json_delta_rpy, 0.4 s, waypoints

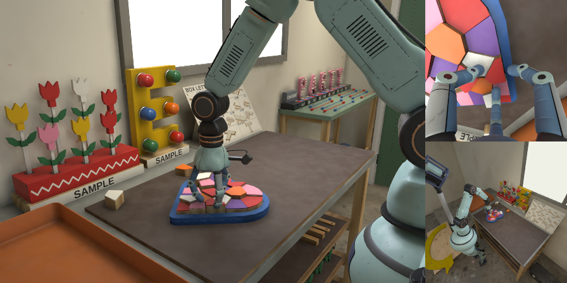R 435 97 70, 0 0 -100, 3 100 0, 46, tips 0 -31 147, 26 15 146, -27 15 146. Base. Camera -70 700 481, 61 -73 -31, -77 -64 -2

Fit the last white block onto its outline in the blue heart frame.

{"arm": {"position": {"x": 51.6, "y": 22.3, "z": 31.2}, "rotation": {"roll": 0.7, "pitch": -1.8, "yaw": -15.4}, "grip": 0.38, "thumb": {"thumb_x": 0.0, "thumb_y": -3.9, "thumb_z": 0.0}, "index": {"index_x": 3.7, "index_y": 2.4, "index_z": -0.1}, "middle": {"middle_x": -4.2, "middle_y": 2.7, "middle_z": 0.0}}}
